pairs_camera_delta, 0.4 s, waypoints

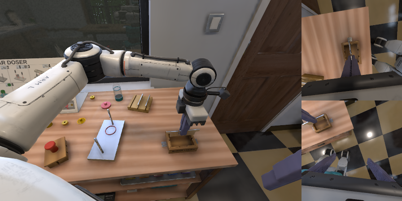R 292 175 205, 0 75 66, 91 27 -31, 128. L 131 124 476, 0 76 65, 9 65 -75, 3. Base. Head 24 41. Camera 498, 0 -76 -66

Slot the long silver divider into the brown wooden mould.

R: position x=+0 y=+0 z=+0 | L: position x=+1 y=+8 z=+7 rotation rx=+0.0 ry=+0.1 rz=+0.0 grip=-3 | base forward=+0 left=+0 turn_left=+0.0
